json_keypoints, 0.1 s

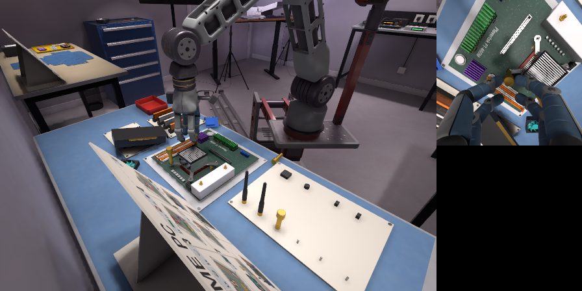R 604 -463 79, 0 0 -100, 100 -9 0, 19, tips 18 -18 146, 18 17 146, -18 18 147, -18 -17 146. Base. Camera 1159 -365 439, -81 -1 -59, -1 100 -1
{"arm": {"points": [603.8, -462.8, 198.5, 584.9, -461.3, 78.4, 623.8, -464.7, 78.6], "thumb": [18.3, -17.9, 146.5], "index": [18.4, 17.2, 146.2], "middle": [-18.4, 17.8, 146.6], "ring": [-18.4, -17.4, 146.2]}, "base": [0.0, 0.0, 0.000]}

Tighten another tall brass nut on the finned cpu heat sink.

{"arm": {"points": [611.6, -461.2, 198.2, 594.5, -469.2, 78.1, 630.9, -453.6, 78.4], "thumb": [18.3, -17.2, 146.6], "index": [18.4, 17.8, 146.7], "middle": [-18.4, 17.4, 145.9], "ring": [-18.4, -17.4, 146.1]}}
